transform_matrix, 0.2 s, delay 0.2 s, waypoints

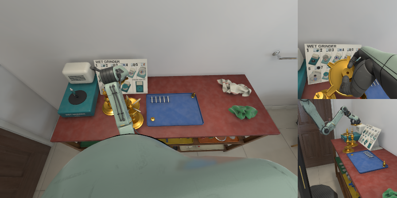R 690 -55 320, 32 25 -91, 61 -79 0, 17, tips 23 31 130, 23 80 131, 8 54 76, -13 52 67. Base. Head -23 57. Camera 95 -28 939, 50 -22 -84, -40 -92 0
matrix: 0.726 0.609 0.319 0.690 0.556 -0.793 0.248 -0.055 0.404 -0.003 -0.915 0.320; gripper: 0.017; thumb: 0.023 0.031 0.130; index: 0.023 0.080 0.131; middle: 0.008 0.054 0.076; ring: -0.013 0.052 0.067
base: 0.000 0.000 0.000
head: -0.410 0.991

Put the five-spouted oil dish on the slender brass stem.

matrix: 0.745 0.579 0.330 0.702 0.527 -0.815 0.240 0.024 0.408 -0.005 -0.913 0.302; gripper: 0.002; thumb: 0.025 0.048 0.123; index: 0.026 0.064 0.124
